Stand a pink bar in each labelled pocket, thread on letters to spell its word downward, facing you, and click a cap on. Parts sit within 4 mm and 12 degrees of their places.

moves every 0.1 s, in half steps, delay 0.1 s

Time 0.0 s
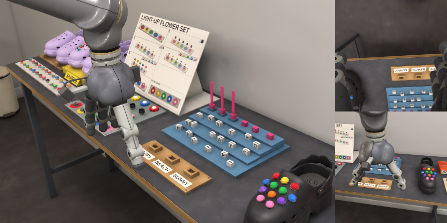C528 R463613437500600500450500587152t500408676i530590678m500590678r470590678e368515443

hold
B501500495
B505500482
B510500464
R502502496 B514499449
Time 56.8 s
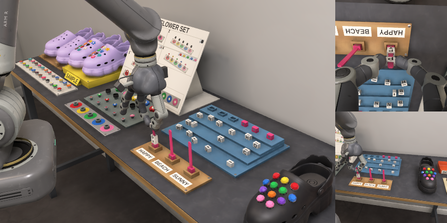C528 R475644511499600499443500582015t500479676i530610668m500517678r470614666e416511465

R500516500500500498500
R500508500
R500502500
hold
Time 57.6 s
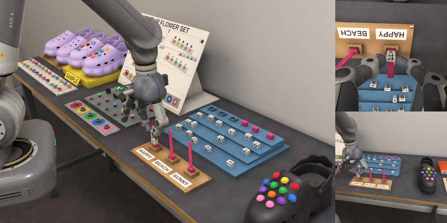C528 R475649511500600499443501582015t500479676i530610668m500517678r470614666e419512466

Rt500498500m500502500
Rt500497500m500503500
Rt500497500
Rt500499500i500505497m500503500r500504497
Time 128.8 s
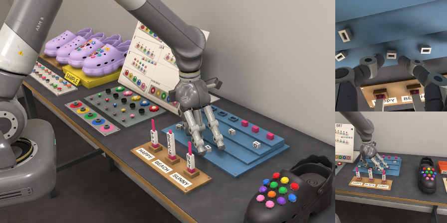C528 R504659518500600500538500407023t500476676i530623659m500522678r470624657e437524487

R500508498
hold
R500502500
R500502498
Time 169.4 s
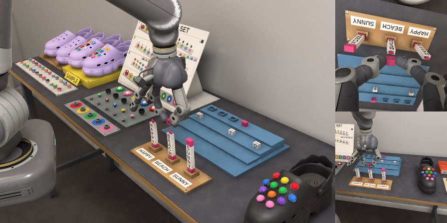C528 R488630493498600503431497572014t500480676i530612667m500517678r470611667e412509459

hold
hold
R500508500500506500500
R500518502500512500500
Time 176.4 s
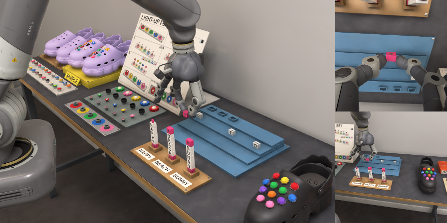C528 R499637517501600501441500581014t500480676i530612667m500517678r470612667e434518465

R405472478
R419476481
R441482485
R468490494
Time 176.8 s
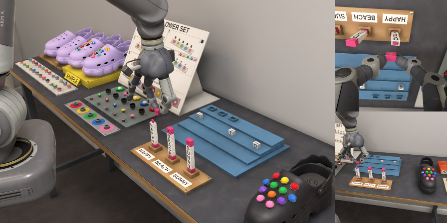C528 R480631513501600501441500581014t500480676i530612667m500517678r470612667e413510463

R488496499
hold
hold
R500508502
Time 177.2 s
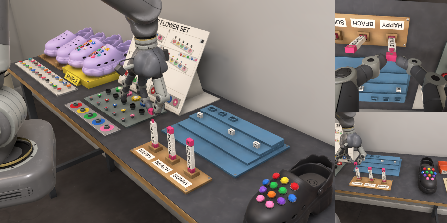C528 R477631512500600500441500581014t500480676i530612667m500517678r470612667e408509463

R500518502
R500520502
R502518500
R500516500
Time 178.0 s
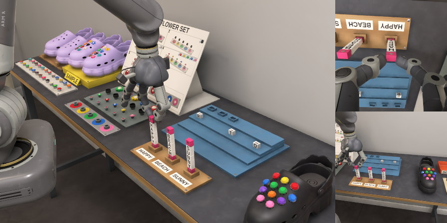C528 R477637512500600500441500581014t500480676i530612667m500517678r470612667e413510464

hold
hold
Rt500502499m500497499
Rt500500499m500499500
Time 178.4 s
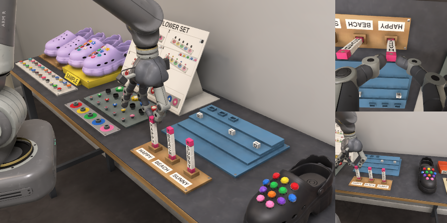C528 R477637512500600500441500581015t500480676i530612667m500517678r470612667e414510464

Rt500498500m500502500
Rt500497500m500503500
Rt500496500m500504499
Rt500497500i500502499m500503500r500502499
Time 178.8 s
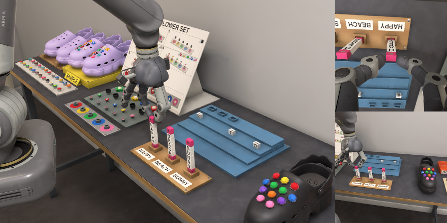C528 R477637512500600500441500581019t500478676i530612667m500520679r470612667e414510464

Rt500499500i500507495m500502500r500507495
Ri500509493r500509493
R500494500i500509493r500509493
R500484500i500506495r500506495
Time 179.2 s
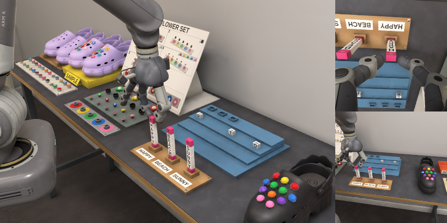C528 R477637512500600500441500581023t500476676i530619662m500522678r470619662e414510464

R494474504i500504497r500504497
R483468513r500502498
R477472521i500501499
R479486521
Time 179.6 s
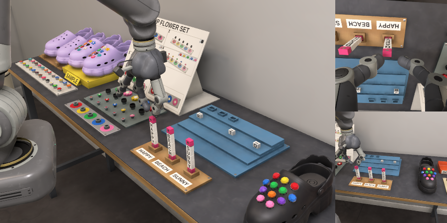C528 R475631514500600500441500581023t500476676i530625657m500522678r470624658e409509464

R487496513
hold
R498500502
hold
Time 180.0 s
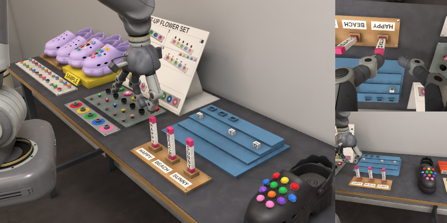C528 R472630517500600500441500581023t500476676i530624657m500522678r470624657e407509464

R500500500
R500504500
R498514500
R500522500
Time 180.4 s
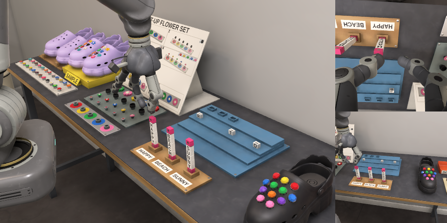C528 R472631517500600500441500581023t500476676i530624657m500522678r470624657e407509464

R502522498
R502520496
R500520496
R500522498
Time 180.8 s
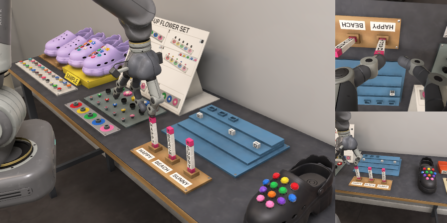C528 R473634517501600500441501581020t500479674i530624657m500522678r470624657e410509464

Rt500496502
R498518500t500494503
Rt500493504
Rt500492504
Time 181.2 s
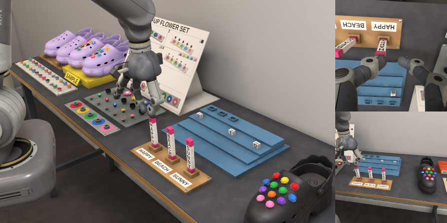C528 R473635516501600499441501581019t500480674i530624657m500522678r470624657e410509465

Rt500492504
Rt500492504
R498518500t500492504
R498504500t500491504
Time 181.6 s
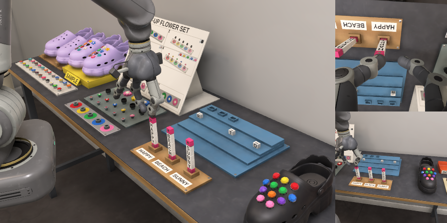C528 R473634516502600499441502581021t500478675i530624657m500522678r470624657e410509465

R502490496t500491504
R517482477t500493503
R533478454t500500501
R546484437t500504498
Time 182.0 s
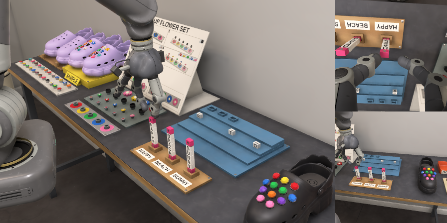C528 R475632513500600500441500581029t500470678i530624657m500522678r470624657e408509464

R550496433t500505498
R539510448t500504498
R522518469
R509522487
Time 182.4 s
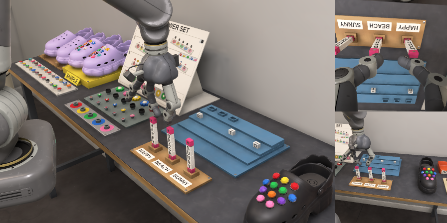C528 R484632501500600501441499581024t500474677i530624657m500522678r470624657e410509461

R504522496
R502520496
R500524496
hold
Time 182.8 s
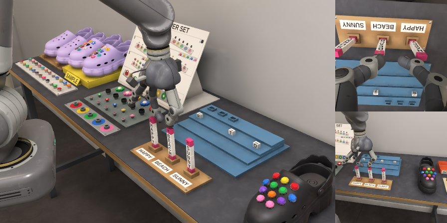C528 R485634499501600500441501581020t500479674i530624657m500522678r470624657e413510461

R496520502
Rt500495503
Rt500494504
R496516502t500493504
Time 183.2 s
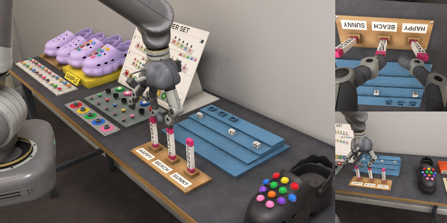C528 R486635499502600499441502581019t500480674i530624657m500522678r470624657e413510461

R496504502t500492504
R500490498
R517480477t500494503
R533476456t500499501
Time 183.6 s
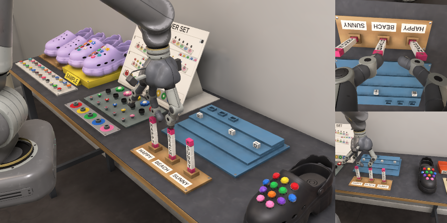C528 R486633499501600500441501581026t500473677i530624657m500522678r470624657e412510461

R546486437t500502499
R550498431t500504498
R539510446
R522518469
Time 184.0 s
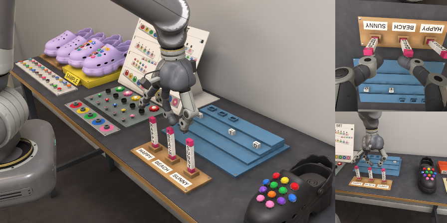C528 R496631484500600501441499581024t500475676i530624657m500522678r470624657e416510458

R509520487
R504520496
R502520498
R500524500
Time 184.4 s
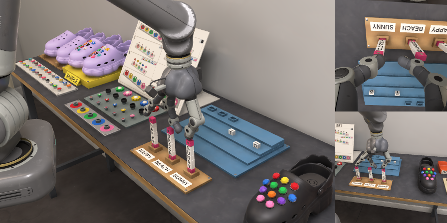C528 R498634482500600500441500581021t500478675i530624657m500522678r470624657e419511457

R498524500t500497502
Rt500495503
R496518502t500493504
Rt500492504
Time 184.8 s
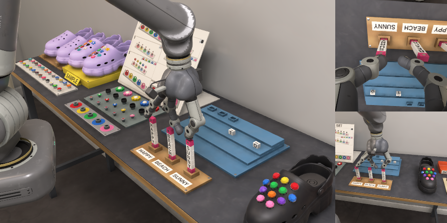C528 R498635482502600499441502581018t500481674i530624657m500522678r470624657e419511457

R496516502t500486504m500504500
R496502502t500475504m500512500
R496480502t500469503m500516500
R496450500t500472501
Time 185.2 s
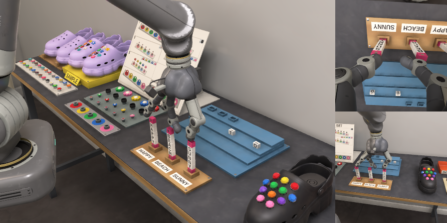C528 R498634482501600499441501581040t500467677i530624657m500529678r470624657e418511458

R494424496t500492499
R481420487t500505499
R469428476t500509499
R454438467
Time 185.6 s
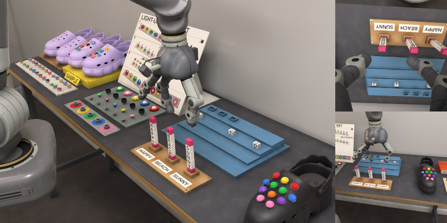C528 R495618480501600500441500581062t500454677i530624657m500539678r470624657e409509458

R448450461
R456462467
R469472476
R483488487498500502500t500501500
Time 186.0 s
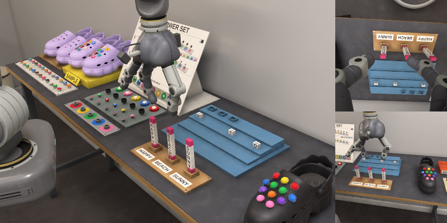C528 R485608473501600501441500581057t500458676i530624657m500539678r470624657e393507461

R494498496
hold
hold
hold
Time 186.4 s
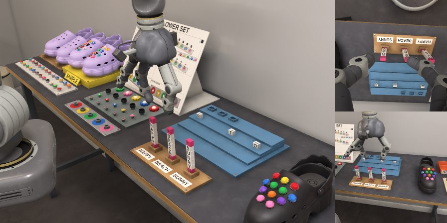C528 R484607472500600500441500581057t500459676i530624657m500539678r470624657e390507461

hold
hold
hold
hold
